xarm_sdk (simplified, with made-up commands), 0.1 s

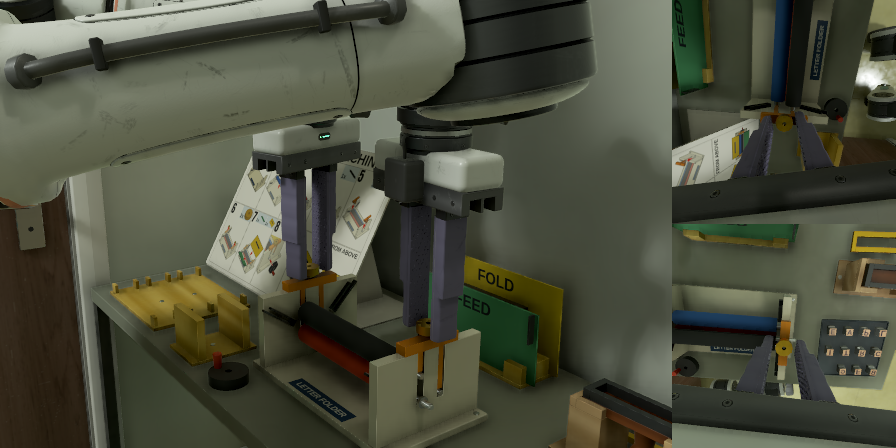R 525 -238 867, 0 0 -100, -27 -96 0, 32. L 568 -36 867, 0 0 -100, -100 -2 0, 32. Base. Camera -12 -613 1140, 71 65 -27, 68 -74 0
right.set_servo_cartesian([525.4, -237.7, 866.8, -180.0, 0.0, -15.8])
right.set_gripper_position(210)
left.set_servo_cartesian([567.9, -35.8, 867.0, -179.9, 0.2, -88.8])
left.set_gripper_position(215)
base.move(0.0, 0.0, 0.0)

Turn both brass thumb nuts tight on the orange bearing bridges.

right.set_servo_cartesian([525.3, -237.6, 866.8, -180.0, 0.0, -15.4])
left.set_servo_cartesian([567.7, -36.1, 867.3, -179.9, 0.1, -88.4])
